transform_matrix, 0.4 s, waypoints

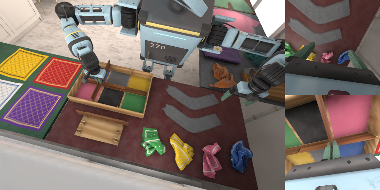R 349 -365 99, -9 0 -100, 1 -100 0, 4. L 374 396 260, -1 1 -100, -1 100 1, 110. Base. Camera 785 -43 793, -51 -4 -86, -22 97 9
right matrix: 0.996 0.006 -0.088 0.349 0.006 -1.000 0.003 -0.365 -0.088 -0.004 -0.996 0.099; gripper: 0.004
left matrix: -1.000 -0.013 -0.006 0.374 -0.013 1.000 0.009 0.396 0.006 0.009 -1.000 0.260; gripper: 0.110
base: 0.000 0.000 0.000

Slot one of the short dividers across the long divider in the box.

right matrix: 0.997 0.006 -0.080 0.349 0.006 -1.000 0.001 -0.365 -0.080 -0.002 -0.997 0.091; gripper: 0.000
left matrix: -1.000 -0.013 -0.006 0.373 -0.013 1.000 0.009 0.396 0.006 0.009 -1.000 0.260
base: -0.001 0.000 0.000
